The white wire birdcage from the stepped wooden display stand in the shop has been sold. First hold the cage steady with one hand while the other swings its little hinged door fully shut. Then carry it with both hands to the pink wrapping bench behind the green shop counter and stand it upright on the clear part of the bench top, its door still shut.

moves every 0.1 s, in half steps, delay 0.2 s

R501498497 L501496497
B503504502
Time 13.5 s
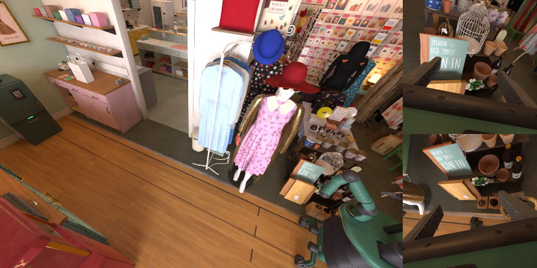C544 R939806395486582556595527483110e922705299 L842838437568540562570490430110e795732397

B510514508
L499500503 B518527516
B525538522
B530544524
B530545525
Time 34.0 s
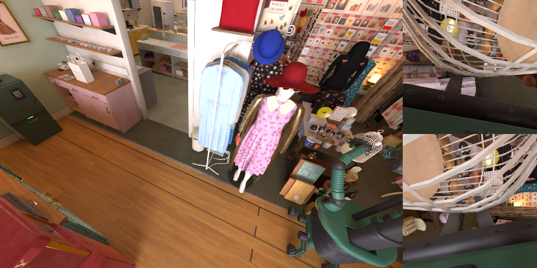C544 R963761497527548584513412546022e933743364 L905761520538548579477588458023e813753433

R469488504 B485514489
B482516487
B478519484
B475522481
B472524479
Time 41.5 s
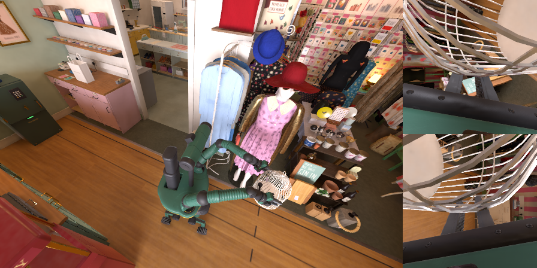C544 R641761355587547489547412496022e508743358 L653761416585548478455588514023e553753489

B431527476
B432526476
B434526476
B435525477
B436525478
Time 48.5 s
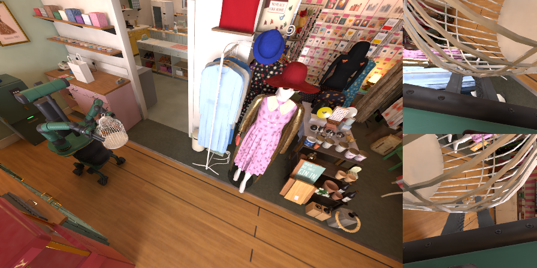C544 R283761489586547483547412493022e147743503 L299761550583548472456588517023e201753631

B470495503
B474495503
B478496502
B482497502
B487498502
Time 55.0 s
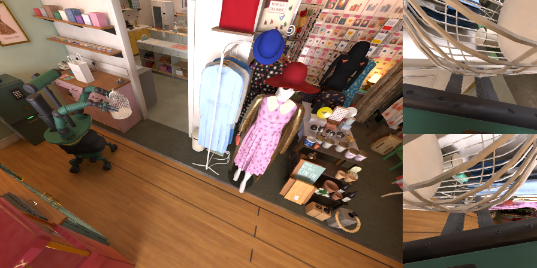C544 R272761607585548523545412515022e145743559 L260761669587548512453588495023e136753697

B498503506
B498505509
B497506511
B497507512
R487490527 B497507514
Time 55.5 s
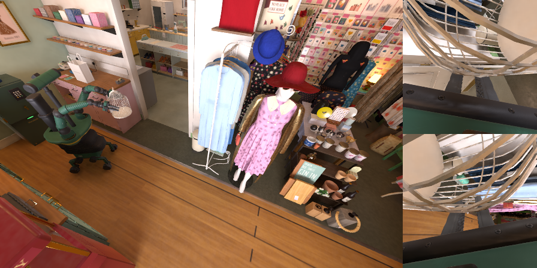C544 R271761613584548526545412516022e145743562 L257761674587548515453588494023e133753700

B496508516
B496508517
B496509517
B496508516
B496508515
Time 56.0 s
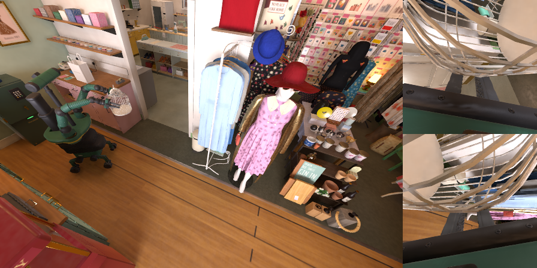C544 R268761628582548531544412518022e145743569 L251761688586548520453588492023e125753706

B496507514
B497507513
B498505511
B498504509
B498503506
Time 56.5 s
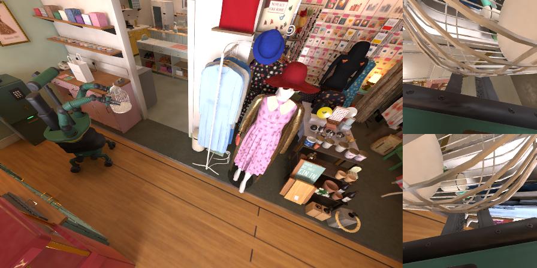C544 R265761642581548535543412521022e145743575 L244761701585548524454588489023e118753712

hold
B500501501
B500501503
B499503505
B498504508
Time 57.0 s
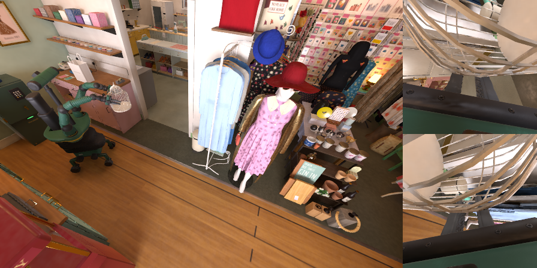C544 R264761645580548536543412521022e145743577 L242761704584548525454588488023e115753713

B497506510
B497507512
B497507514
B496507516
B496508516
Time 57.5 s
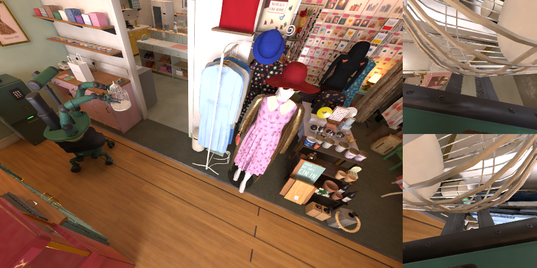C544 R260761656578548540542412523023e145743582 L236761714583548529454588486023e110753717

B496509516
B496509517
B496508516
B496507515
B497507513
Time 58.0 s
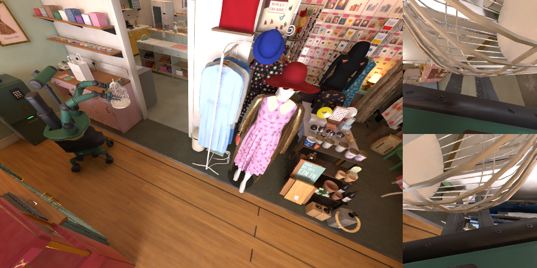C544 R254761671576548544540412526023e144743590 L226761727581548534455588483023e100753722

B497506511
B498505509
B498503507
B499502504
hold
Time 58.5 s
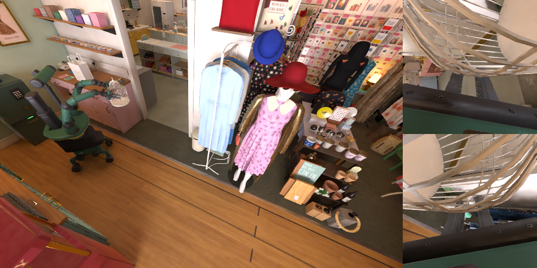C544 R250761679574548547539412527023e143743595 L221761734580548537456588482023e094753725

B500501502
B499502505
B498504507
B498505509
B497506512
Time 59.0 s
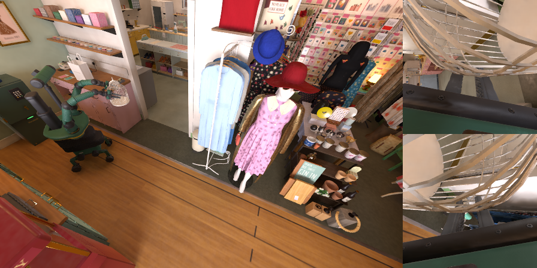C544 R249761682573548548539412528023e142743596 L218761737579548538456588481023e092753726

B497507514
B496508515
B496508516
B496508516
B496508516
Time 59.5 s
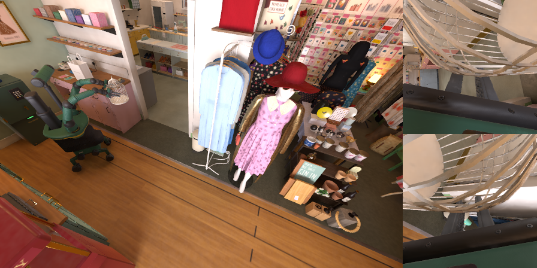C544 R243761693571548552537412530023e141743603 L210761746577548542457588479023e083753729

B496508516
B496508516
B497507514
B497506512
B498505510
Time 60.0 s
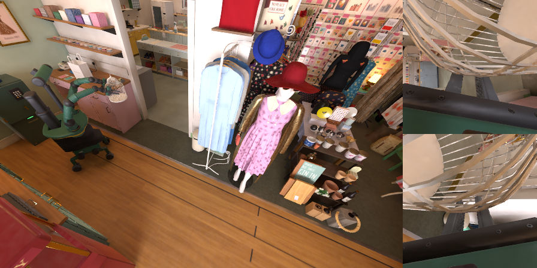C544 R235761707567548556535412532023e139743610 L198761758574548547459588476023e074753733

B498504507
B499503505
hold
B500501502
B499501503
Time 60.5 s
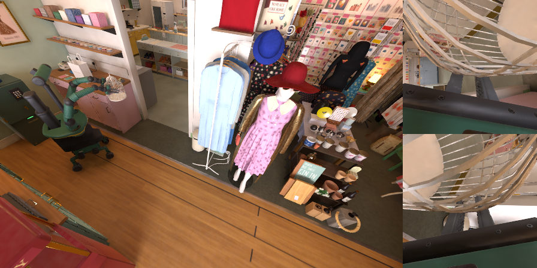C544 R232761712566548558535412533023e138743613 L194761762573548549459588476023e070753734

B498503506
B498505509
B497506511
B497507513
B496507514
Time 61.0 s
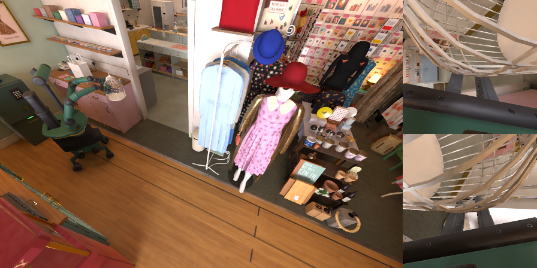C544 R228761717565548559534412534023e136743616 L189761766572548551460588475023e066753735

B496508515
B496508517
B496508517
B496508516
B496508515
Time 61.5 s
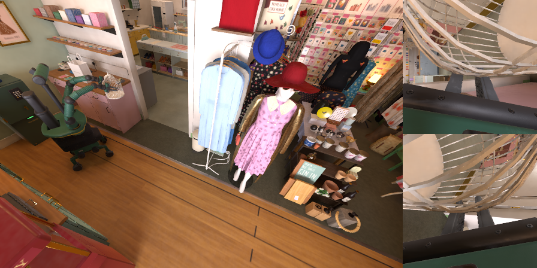C544 R218761730561548564532412536023e133743622 L176761776569548555462588472023e056753737

B497508514
B497507513
B498505511
B498504508
B499503506
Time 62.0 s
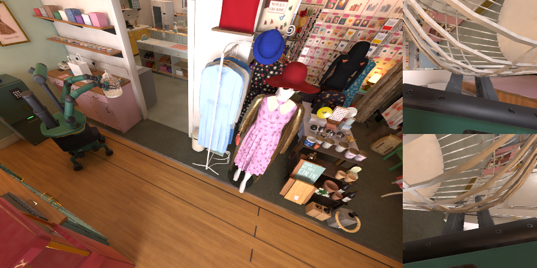C544 R210761740558548566530412537023e131743628 L165761784566548558463588470023e047753739

hold
B499501501
B499501502
B499503505
B498504509
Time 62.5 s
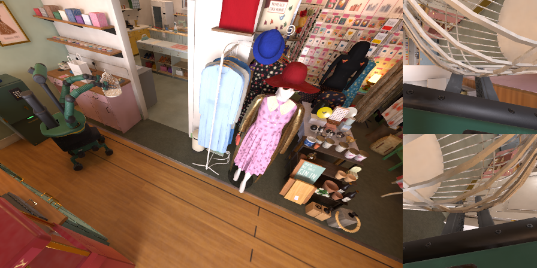C544 R208761742557548567529412538023e130743629 L163761785565548559463588470023e045753739

B497506511
B497507512
B497507514
B496507516
B496508517
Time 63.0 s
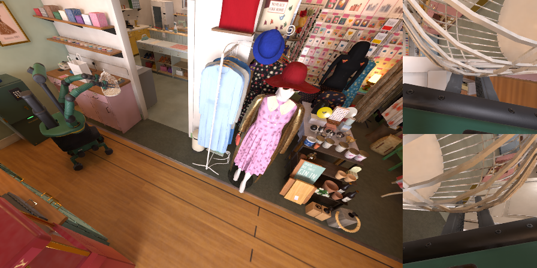C544 R200761750554548570528412539023e127743634 L153761792562548562465588468023e038753740

B496509516
B496509516
B496508516
B496507515
B497507513
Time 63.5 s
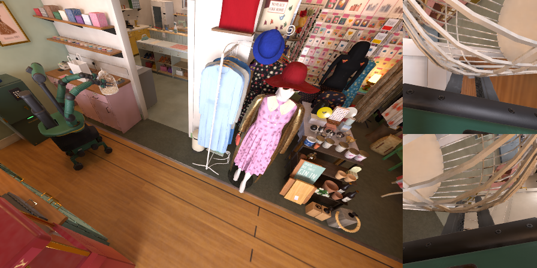C544 R189761760550548572525412541023e123743640 L140761799559548565467588466023e027753741

B497506511
B498504509
B499503506
B499502503
B499501502
